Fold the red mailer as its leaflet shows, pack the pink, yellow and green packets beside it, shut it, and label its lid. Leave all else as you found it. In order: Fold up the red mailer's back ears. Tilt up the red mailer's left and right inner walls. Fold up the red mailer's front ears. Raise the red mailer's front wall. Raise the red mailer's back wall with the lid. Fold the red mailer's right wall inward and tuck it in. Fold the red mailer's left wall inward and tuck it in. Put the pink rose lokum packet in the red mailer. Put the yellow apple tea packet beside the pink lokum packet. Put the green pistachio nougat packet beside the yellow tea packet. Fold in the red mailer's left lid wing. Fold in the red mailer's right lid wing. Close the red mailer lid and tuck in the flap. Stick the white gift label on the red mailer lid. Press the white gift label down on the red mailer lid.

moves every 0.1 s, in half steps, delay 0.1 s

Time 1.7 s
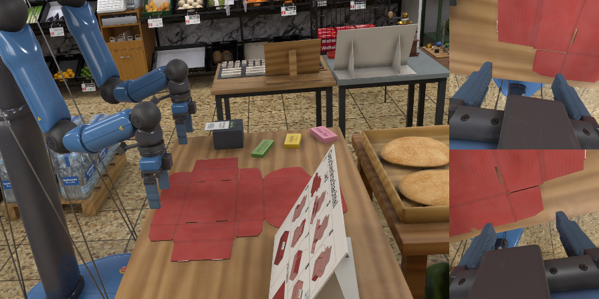C524 R440658533500600500489500401094e371621568 L450656630500600500488500401094e386620671

hold
B501496501
B502487502
B503474505
B505462507
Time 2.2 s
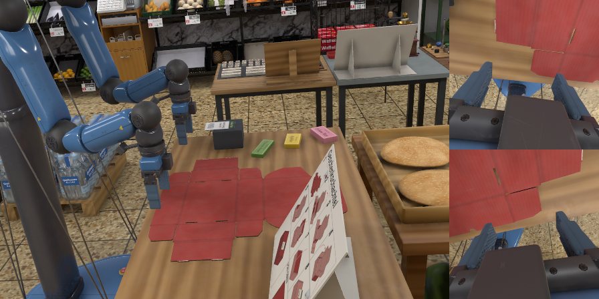C524 R440657531500600499489499401094e372621566 L450656628500600500489499401094e386620669

B507453508
B508448509
B508446510
B508448510
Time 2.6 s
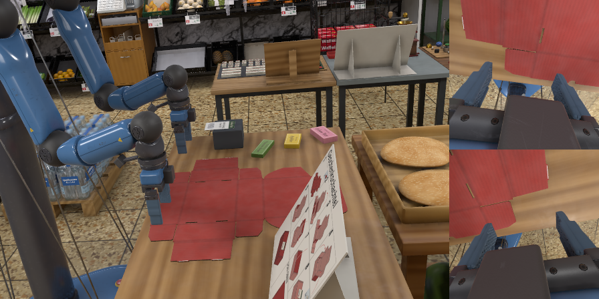C524 R444658511500600500492500400094e374621547 L451656608500600500491500400094e385620651

B507454509
B505462507
B504472505
B502484503
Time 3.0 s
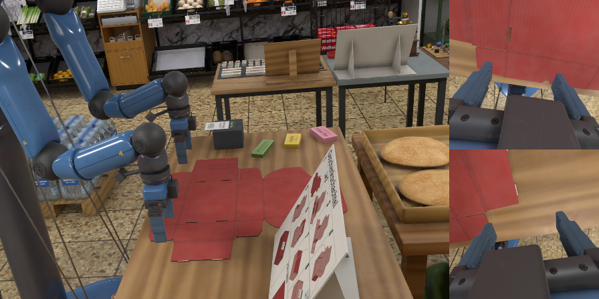C524 R448658494500600500494500400094e377621527 L452656591500600500494500400094e386620631

hold
hold
hold
hold
